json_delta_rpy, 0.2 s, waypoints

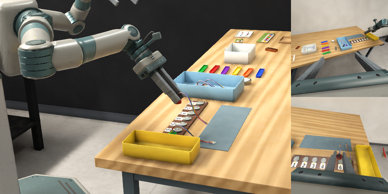R 360 -722 922, 37 -57 -73, -84 -54 0, 24. L 564 -4 1121, 27 -80 -54, -92 -38 11, 128. Camera -455 -1968 1492, 46 82 -35, 86 -50 -5

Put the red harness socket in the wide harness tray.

{"right": {"position": {"x": 38.5, "y": 41.7, "z": 31.6}, "rotation": {"roll": 0.2, "pitch": 0.5, "yaw": 0.0}, "grip": 0.00}, "left": {"position": {"x": 0.1, "y": -0.1, "z": 0.2}, "rotation": {"roll": -0.1, "pitch": -0.1, "yaw": 0.0}}}
